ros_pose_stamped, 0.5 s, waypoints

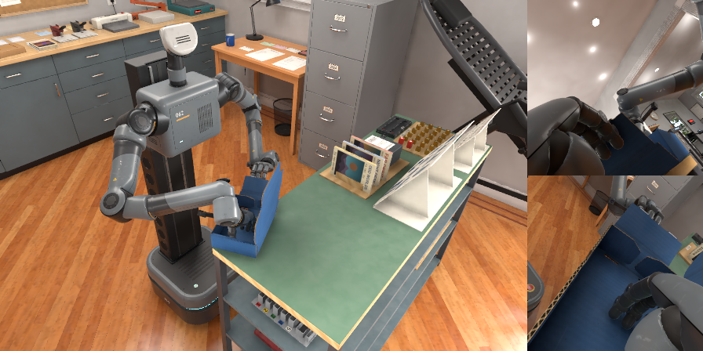R 503 -149 878, 1 1 -100, -31 95 0, 62, tips 17 6 123, 27 85 124, 6 85 124, -16 87 121. L 369 74 892, 46 -79 -40, -20 35 -92, 45, tips 17 -16 123, 26 -78 125, 6 -76 124, -15 -78 121. Base. Camera 1149 -772 1786, -53 61 -59, 75 67 1
right_pose: {position: {x: 0.5031, y: -0.1489, z: 0.8784}, orientation: {x: -0.158, y: 0.987, z: 0.003, w: 0.006}}
right_gripper: {position: 0.0624}
right_thumb: {thumb_x: 0.0172, thumb_y: 0.0061, thumb_z: 0.1234}
right_index: {index_x: 0.0270, index_y: 0.0850, index_z: 0.1244}
right_middle: {middle_x: 0.0056, middle_y: 0.0850, middle_z: 0.1242}
right_ring: {ring_x: -0.0161, ring_y: 0.0866, ring_z: 0.1214}
left_pose: {position: {x: 0.3692, y: 0.0743, z: 0.8922}, orientation: {x: -0.216, y: 0.809, z: -0.528, w: 0.141}}
left_gripper: {position: 0.0446}
left_thumb: {thumb_x: 0.0166, thumb_y: -0.0159, thumb_z: 0.1234}
left_index: {index_x: 0.0263, index_y: -0.0778, index_z: 0.1251}
left_middle: {middle_x: 0.0056, middle_y: -0.0763, middle_z: 0.1243}
left_ring: {ring_x: -0.0153, ring_y: -0.0775, ring_z: 0.1211}
base: {forward: 0.0000, left: 0.0000, turn_left: 0.000}

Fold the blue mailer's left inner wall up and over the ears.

right_pose: {position: {x: 0.5036, y: -0.1507, z: 0.8632}, orientation: {x: -0.158, y: 0.987, z: 0.001, w: 0.002}}
right_gripper: {position: 0.0604}
right_thumb: {thumb_x: 0.0172, thumb_y: 0.0082, thumb_z: 0.1234}
right_index: {index_x: 0.0271, index_y: 0.0842, index_z: 0.1242}
right_middle: {middle_x: 0.0056, middle_y: 0.0852, middle_z: 0.1250}
right_ring: {ring_x: -0.0162, ring_y: 0.0864, ring_z: 0.1214}
left_pose: {position: {x: 0.4048, y: 0.0017, z: 0.9414}, orientation: {x: -0.220, y: 0.837, z: -0.485, w: 0.123}}
left_gripper: {position: 0.0453}
left_thumb: {thumb_x: 0.0164, thumb_y: -0.0163, thumb_z: 0.1234}
left_middle: {middle_x: 0.0056, middle_y: -0.0786, middle_z: 0.1243}
left_ring: {ring_x: -0.0154, ring_y: -0.0777, ring_z: 0.1212}
